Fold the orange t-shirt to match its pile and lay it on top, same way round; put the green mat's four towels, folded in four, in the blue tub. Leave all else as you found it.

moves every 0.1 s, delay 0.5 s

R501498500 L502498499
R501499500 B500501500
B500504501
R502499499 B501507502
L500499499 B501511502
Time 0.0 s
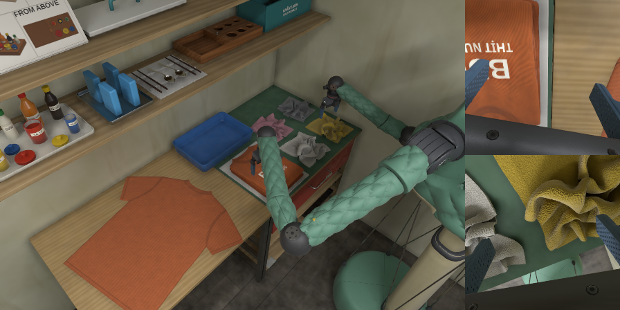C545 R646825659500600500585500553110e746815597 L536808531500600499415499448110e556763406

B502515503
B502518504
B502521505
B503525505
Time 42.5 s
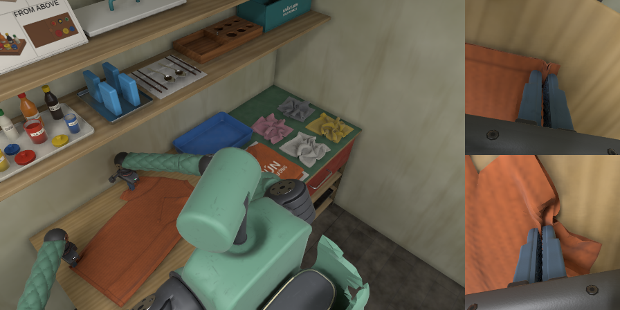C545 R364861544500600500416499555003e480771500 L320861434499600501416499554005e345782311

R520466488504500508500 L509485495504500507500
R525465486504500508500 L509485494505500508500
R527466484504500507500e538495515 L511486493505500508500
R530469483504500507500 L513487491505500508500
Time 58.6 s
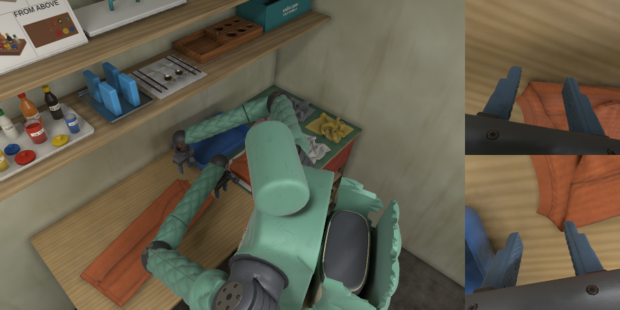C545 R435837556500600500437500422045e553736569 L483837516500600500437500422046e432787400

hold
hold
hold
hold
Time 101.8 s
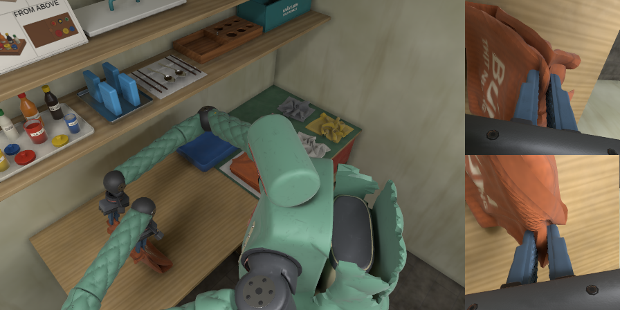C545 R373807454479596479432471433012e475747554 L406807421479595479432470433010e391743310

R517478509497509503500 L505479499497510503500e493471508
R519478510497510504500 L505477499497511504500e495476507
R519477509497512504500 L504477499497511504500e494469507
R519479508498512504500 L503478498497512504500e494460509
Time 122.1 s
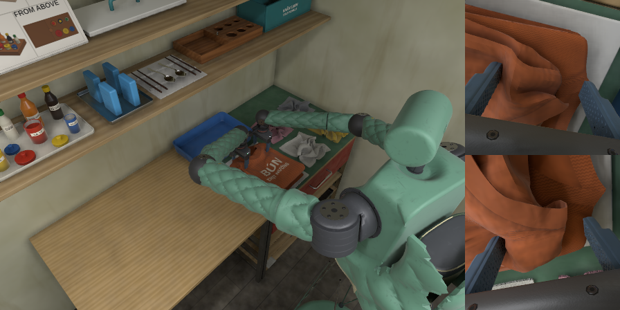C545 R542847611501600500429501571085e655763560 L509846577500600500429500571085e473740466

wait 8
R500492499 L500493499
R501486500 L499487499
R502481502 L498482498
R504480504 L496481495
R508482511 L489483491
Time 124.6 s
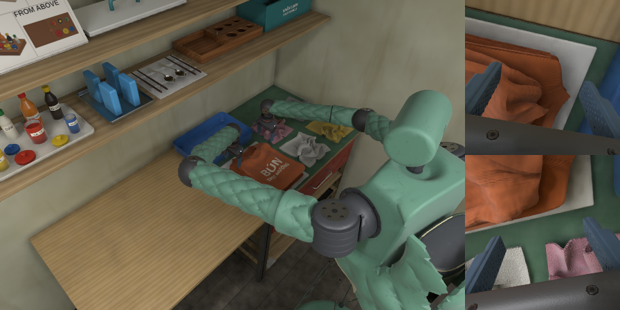C545 R548837621501600500429501571085e660758563 L499837571500600500429500571085e465734458

hold
hold
hold
hold
R501497498499501501500 L500498498501499499500
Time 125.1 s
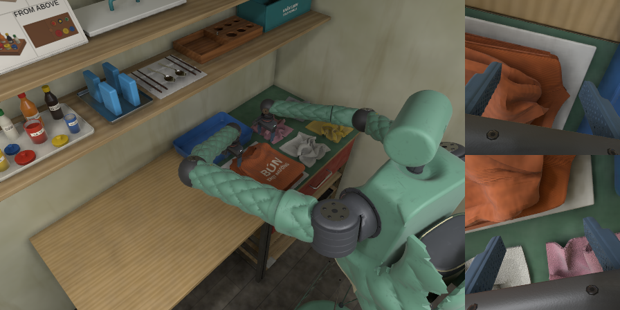C545 R548837621501600500429501571085e660758563 L499837572500600500429500571085e465734458

R502496498498503501500 L500496498501497498500
R502496499497504501500 L500495497501496497500
R502495498496505501500 L501495497501495496500
R503494498495506501500 L501495496501494495500
R504493498494508501500 L501494495501492494500
R504493498493510501500 L500493495502490493500
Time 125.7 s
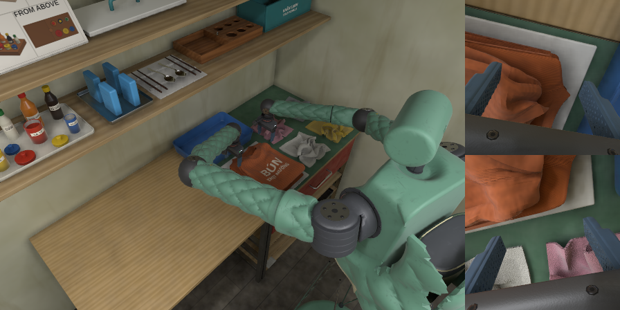C545 R548837621500600499430501571085e660758563 L499837572500600500429500570085e465734457

R505492498491511502500 L500492495502489491500
R505491497491512502504e487500498 L501492494502488490504e497509492
R506491497490513502500 L501491494503486489500
R505491497489514502500 L501491494503486489500
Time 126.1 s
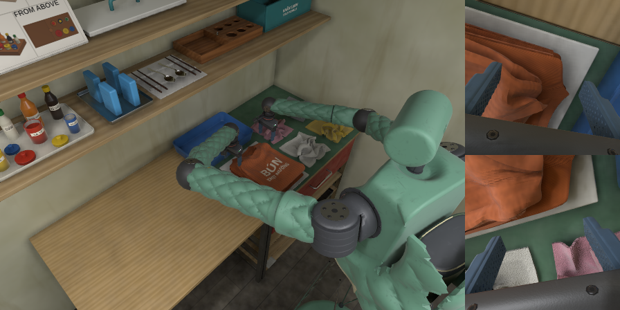C545 R550835621498600492436505577085e661759562 L499835571507600502423504564085e462735453

R506492497488515503500 L501492493503486489500
R505493496489515503500 L502493494503486489500
R506494497489515502500 L501494495503485488500
R506494497488514502504 L502494495503485488504
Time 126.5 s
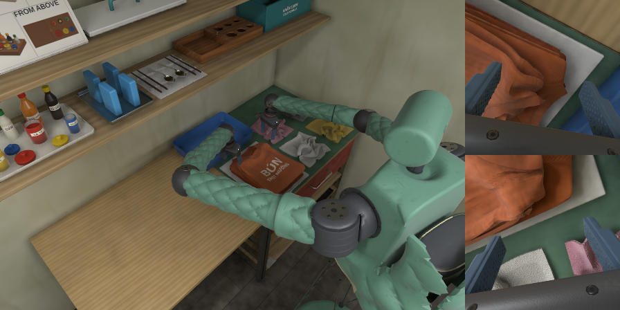C545 R551832620493598481450514586089e663759562 L499832569519598507414513550086e458737446

R506494497488514503500 L502494495503485488500e498513488
R505496495489515503500 L503495495502486489500
R505496496489515502500 L503495496503486489500
R505496496488514502500 L503497496503485489500
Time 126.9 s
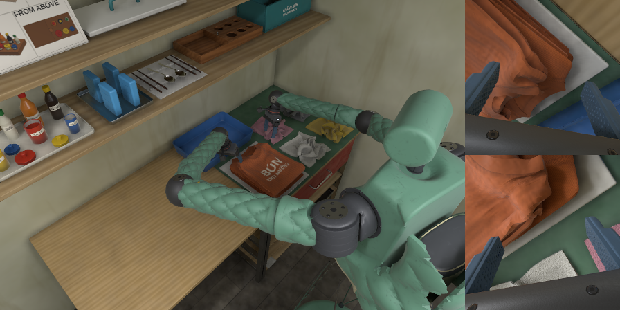C545 R553830619484593467469527591089e665762561 L499830566533593517409526531089e454741437

R505497495488515503500 L503498496503485488500
R504498495489515503500e499509496 L504498496503486488500
R505500496489514503500 L503499496503486489500
R504498496489514503500 L504499496503485489500
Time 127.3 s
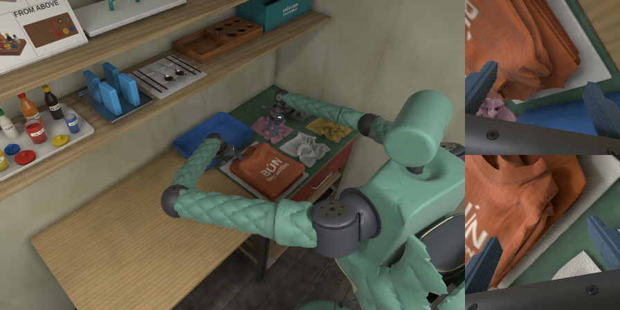C545 R555828618472585457488542590093e669766560 L500828565543586529410541512093e451744428

R505500495488515503500 L504499497503485488500e502514490
R504500495489515502504 L505500497503486488504e503514492
R505501495489515502500 L504500497503485489500e504516491
R504500495488515503500 L504501497503485489500e504517491
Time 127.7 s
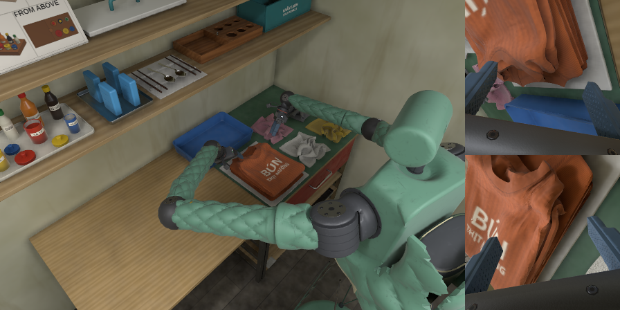C545 R557827616458576450505557582093e675771558 L501828563549576542417556495093e449750419

R504502495488514503500 L505501498503486489500
R503502495489514503500 L505502498503485489500
R503501495489515503500 L505501498503485489500
R504502494489515503500 L506503497503486489500
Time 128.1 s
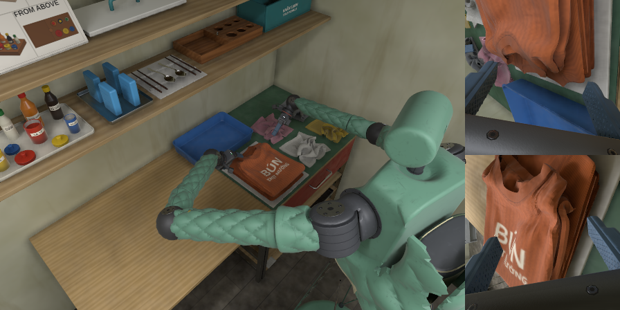C545 R558828614445566449519570569093e682777554 L503828562551565556431570481095e449754412

R504503494489514502500 L506503498503487489500
R503503495490512502500 L508501499503488490500
R502503496492510502500 L509501499502490492500
R502502496494508502500e499507494 L509499500502492493500
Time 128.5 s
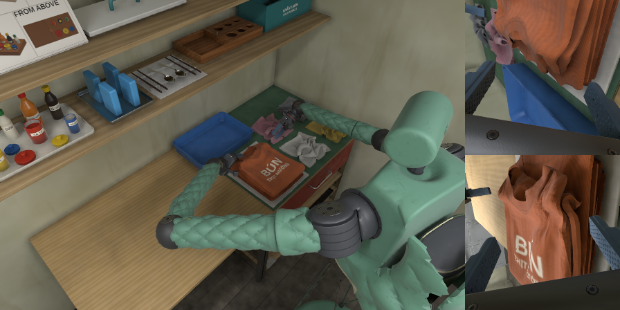C545 R560829613431555452529581551097e689784549 L504829561547555569449581470097e448757407

R502502497494508502500e500506495 L507500500501492494500
R502502497494508502500 L505502499501492495500e499473530
R502502497495507501500 L502501499501492496500e502488519
R501501496496505501500 L503503497500494496500
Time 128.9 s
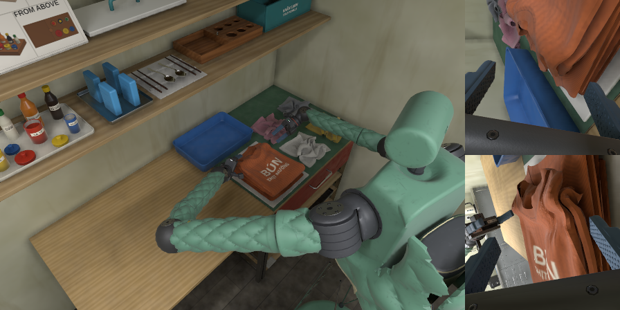C545 R561831610421545459535588531097e695789544 L506831561541545580469589466097e447754407

R500499497497504501503 L502499498500496497503
R500500497 L501500498500498498500
R501499498499501500500 L501499499501499499500
hold
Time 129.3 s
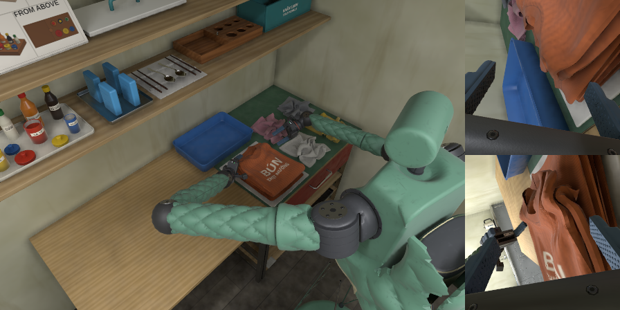C545 R561832610416540464535591520097e698791542 L507832561536540584480591465097e446742416

hold
hold
hold
hold
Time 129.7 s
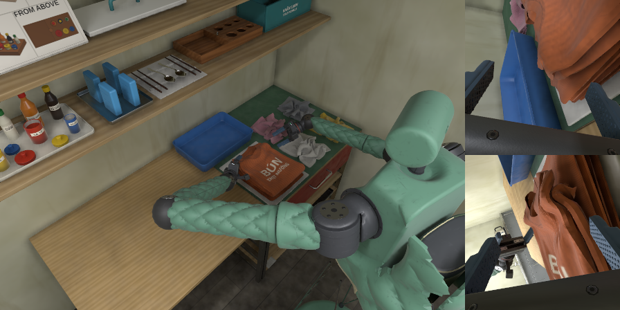C545 R561833609413538467535592514100e700793540 L508833561532538587486592464100e446741418

hold
R498500499 L501499501
R496502499 L501500504500499500500
R492505499 L502502508
R490507498501501500500 L503503511
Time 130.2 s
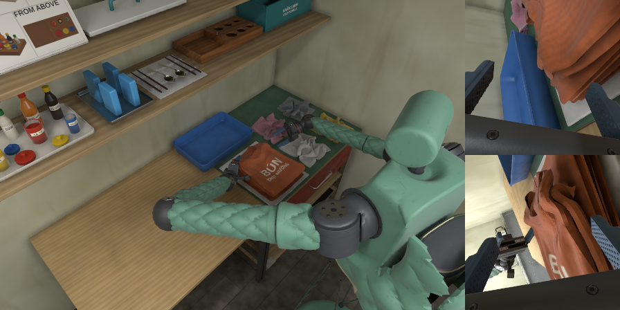C545 R561833609413538467536593513100e700793539 L508834561532538587487593465100e446742417

R488506496 L504503512
R490502495500501501500 L505502511
R490499494 L507500511
R490499493 L508499511
R490499492 L509499510
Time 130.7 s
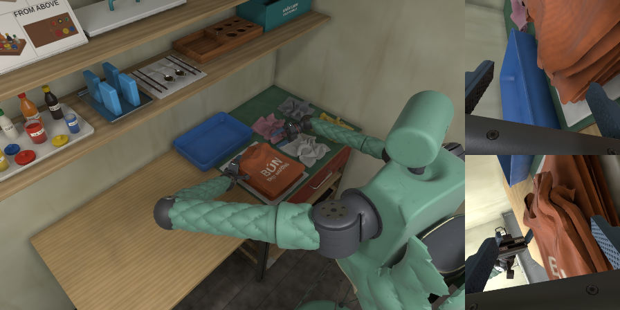C545 R559834609413538467536593513100e698794539 L508835563531538587487593464100e447743419

R489499491 L510499510
L510499510
hold
L512498507
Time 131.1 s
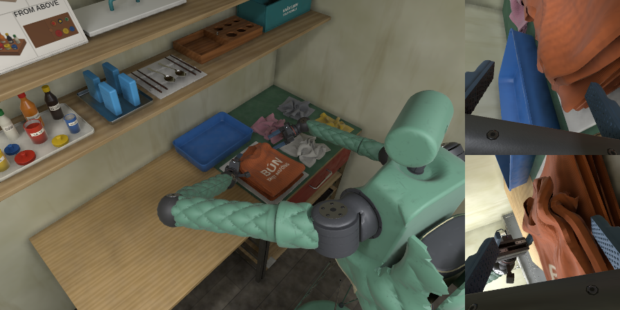C545 R555837608413538469535593513101e695795539 L509837568531538587487592464100e449744424

hold
hold
hold
hold
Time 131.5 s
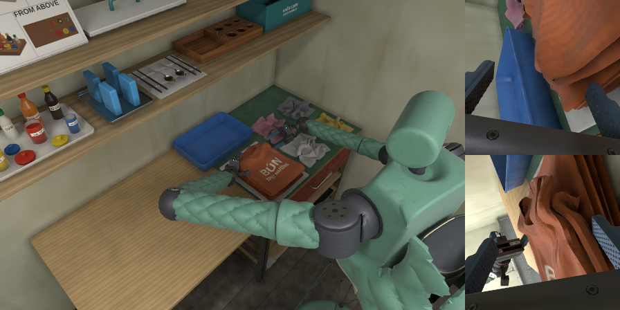C545 R554837607414541470538591516102e695794539 L508837569530542586485591461100e450740428

hold
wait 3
R496496497 L507497500
R501495502 L502496495
R503493503 L501495494
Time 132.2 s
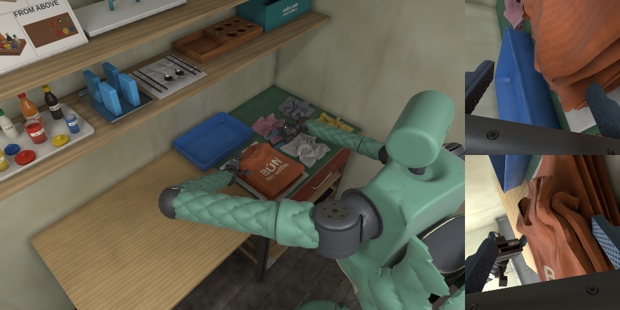C545 R554837607414542470538591516102e695794540 L508837570530542586485591461100e450740428

R503492502 L500492495
R502493500 L502491497
hold
R502498499500500500500
hold
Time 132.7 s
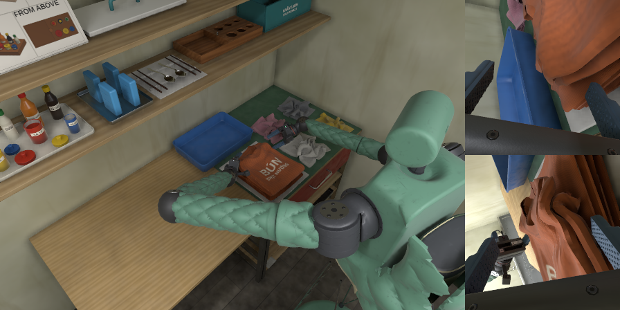C545 R554837608413539469536592514100e694795539 L508837569531540586486592463100e449743426

hold
hold
L502498499
L503498499
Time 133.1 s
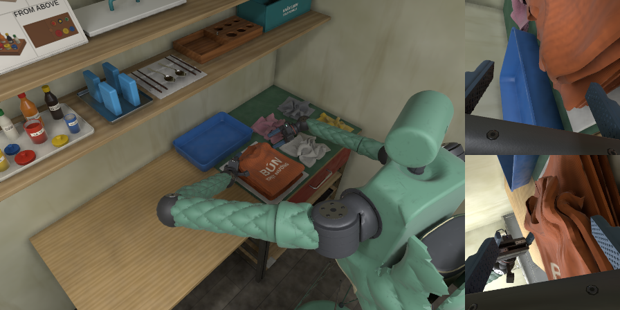C545 R555835609413537469535593513100e694795539 L508835568531538587487592464100e449744423

hold
hold
hold
R499498499 L503497500
R498498497 L504497502
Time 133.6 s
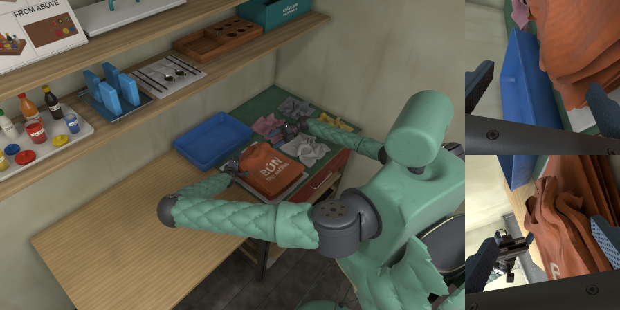C545 R555835609413538469535593513100e695795539 L508835568531538587487593464100e449745423

R497499496 L505498503
R497499495 L506498503
R496498495 L506497503
R496498495 L505497504
R497499495 L505498503
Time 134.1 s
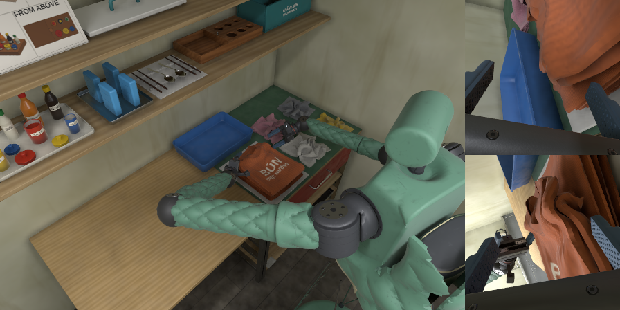C545 R554835609413538469535593513100e694795539 L509835568531538587487593464100e449744423

R497499495 L506498503
R496499496 L506498503
R496498496 L506498503
R497498495 L506498503
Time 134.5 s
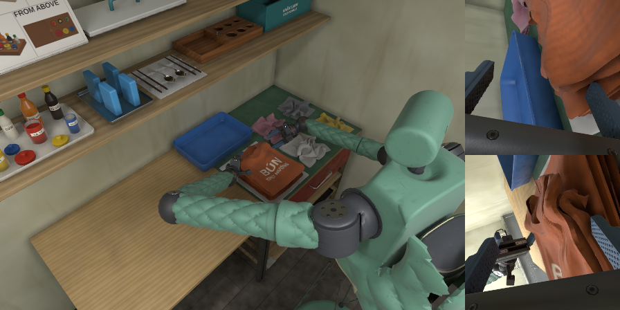C545 R553835607413538469535593513100e694795539 L510835570531538587487593464100e450744425

R497499495e489499503 L505497504
R496499495 L505498503
R496498496 L505498503
R496498495 L506498503
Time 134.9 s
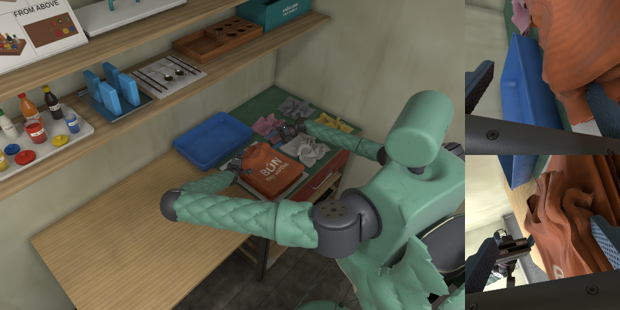C545 R551835605413538469535593513100e693796538 L512835572531538587487593464100e451744428

R497498496 L505498502
L503498501
hold
hold
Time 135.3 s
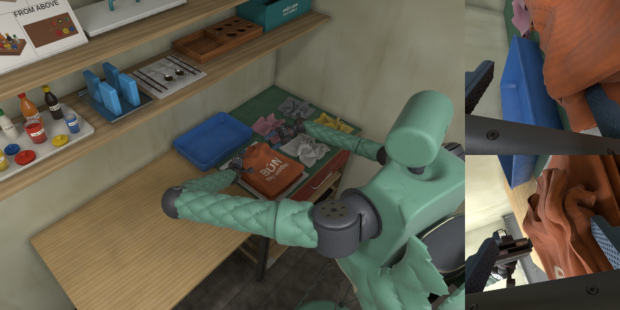C545 R549835604413538469535593513100e693796539 L514835574531538587487593464100e452743430

hold
hold
hold
R501499499 L501498498
R502499500 L500498497
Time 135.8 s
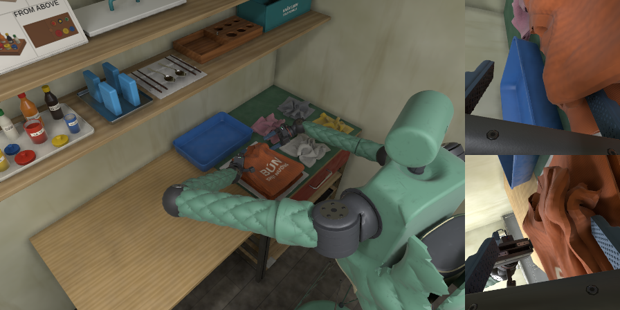C545 R548835603413538469535593513100e692796539 L515835575531538587487593464100e452743432

R503498502 L499497497
R504498503 L498497496
R505498504 L497497494
R506498505 L496498492
R508497506 L495497492
R509497507 L494496491
R509497508 L493496490
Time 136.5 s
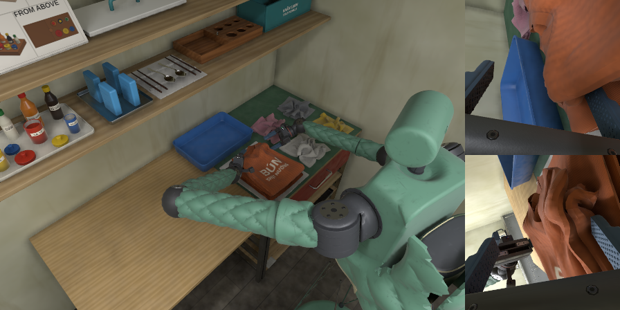C545 R549835604413538469535593513100e693796539 L514835574531538587487593464100e452743431

R509497508500499500500 L493496490501501500500
R508496507502497500500 L494494490500503501500
R508495506504495500500 L496493490499506503500
R507494504505493499500 L500491492500508505500
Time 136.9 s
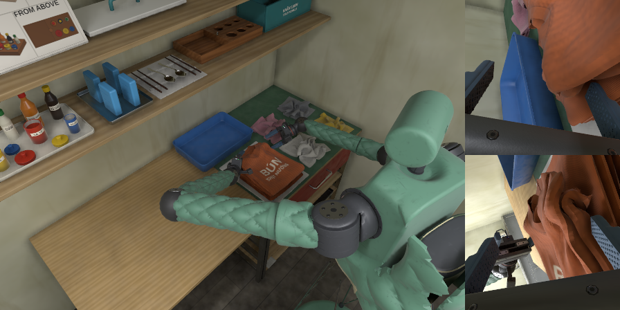C545 R552835606413538469535593513100e693795539 L511835571531538587487593464100e451744428

R507494502506492498500 L501493492499508506500
R505493500507492498500 L500492492499507507500e510541476
R507493500507491499500 L500491491499508507500e510534481
R509490500509489499500 L502489488498511509500e508527484
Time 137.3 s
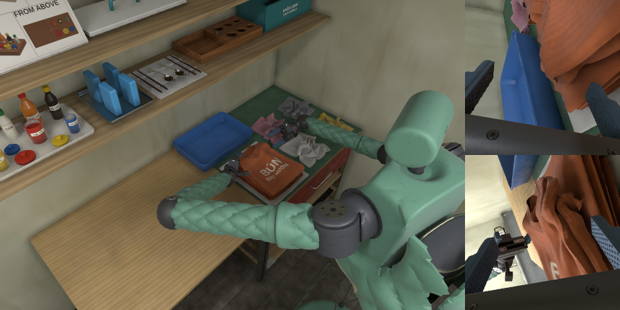C545 R556834610414538466535592517100e693794541 L508833567534539586484592465100e448747419

R512488499511487498500 L503487486498513511500
R512486497511485497500e490481515 L504486486498514512500
R512487496511484497500 L506486487497515512500
R510490496512485498500 L507490489497515511500
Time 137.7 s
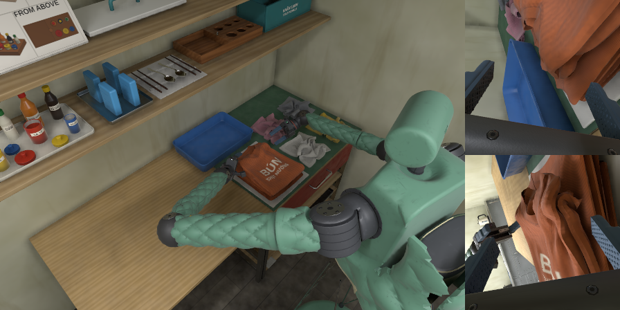C545 R558832611420544460534589530100e692790544 L506832564540544580471589466100e450758408

R508493496512485498500 L507492491497515511500
R506495495511486497500 L507495493497515511500
R504497494511486497500 L507497496497515511500
R502498494512485498500 L508500497497515512500
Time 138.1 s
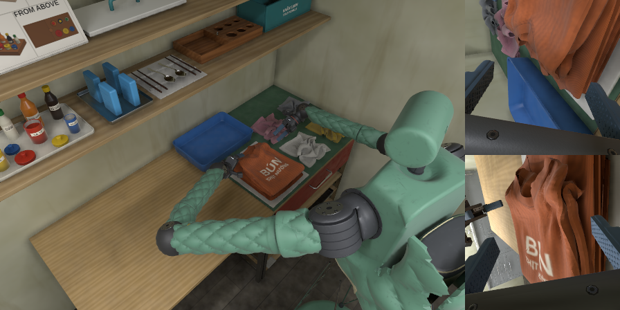C545 R562828610429553453529583548100e693785548 L507828559546553571452583470100e449759404

R500500493511485498500 L509499498497514512500e503492525
R499499492511486497500 L510499500497514511500e504492527
R498499491512486497500 L510499501497514511500e506494529
R497500490512485498500 L511500501497515511500e508496530
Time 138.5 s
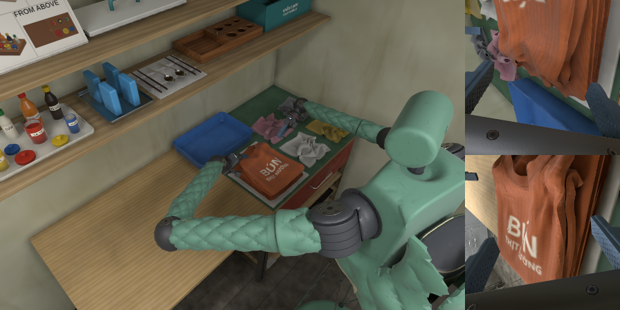C545 R565825609444565449518570569100e691778552 L510825556552565556432570481100e448754407

R497500490511485498500 L511500502498515512500e508494531
R496501490511485497500 L512502502498515512500
R496500490511486497500 L511501503497514511500
R497500490512486498500 L511501502497514511500
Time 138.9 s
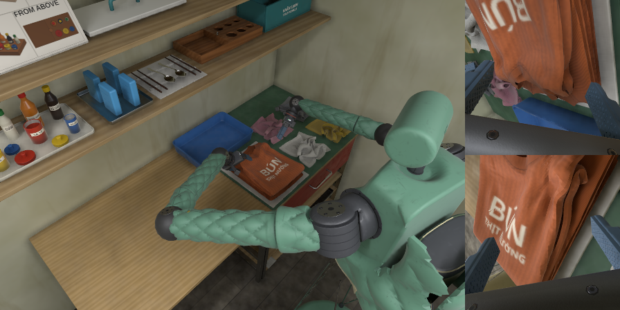C545 R565826606458576450504557582100e689774555 L513826556550575542418557495100e448750416

R498501490512486498500e486491505 L511500502497514512500
R498501491511486498500 L510501501497514512500
R498501492511486498500 L509501501497514511500
R499504491511486498500 L509504500497514511500
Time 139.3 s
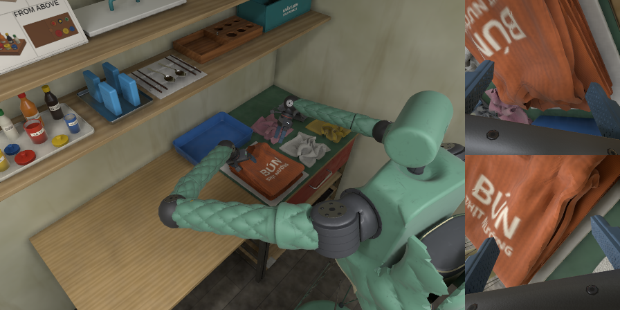C545 R562827602472585455487543589100e685771557 L518827557544585529410543512100e451746426

R499503491511487498500 L509503500498514511500
R499504491510487498500 L508505499498513510500e513494528
R499504492510487498500 L507505500498512510500
R499505492510487498500 L507505500498512510500
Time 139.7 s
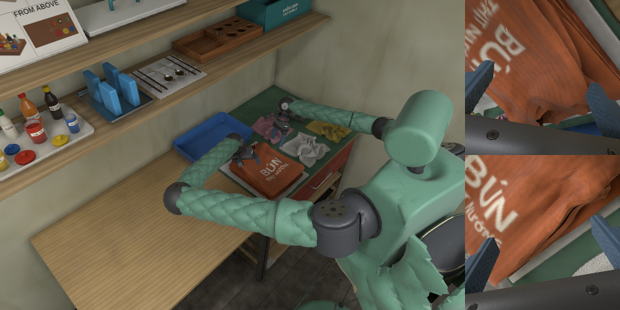C545 R561828598483592466469528591100e684768559 L521828558534592517409528530100e454742436

R500506492509489498500 L507506500498512509500
R500506493508490498500 L506506499498510508500
R500505494507491498500 L506505499498509508500
R499504494507492498500 L504505499498509507500
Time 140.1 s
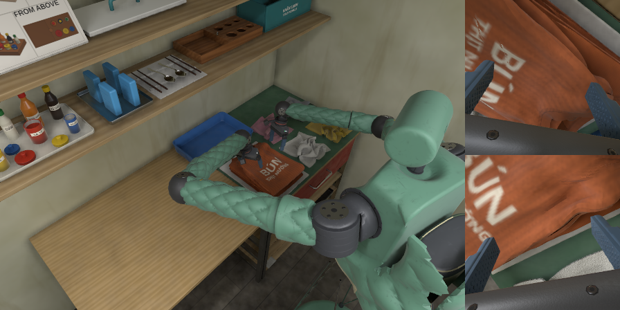C545 R561830595490597476454517587100e684766560 L524830558524597509412517545100e457739443

R500504494506493499500 L504504499499508506500
R500503495505493499500 L503503499499506505500
R500502496504494499500 L503502499499505504500
R500501496504496499500 L503502499499504503500
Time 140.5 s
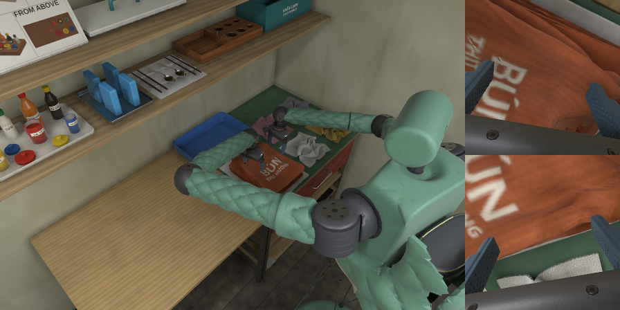C545 R561834593497599488440508580100e683766560 L527833559512599504419508559100e461737451

R500501497503497500500 L502502498500503503500
R500500498502498500500 L501500498500502502500
hold
L500499499
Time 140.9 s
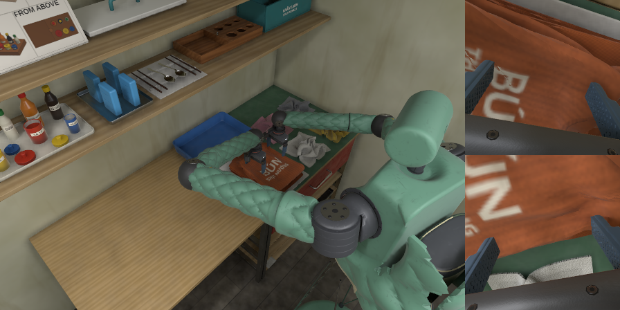C545 R560836591500600497431502573100e683765560 L529836559503600500426502568100e465736457

hold
hold
hold
hold
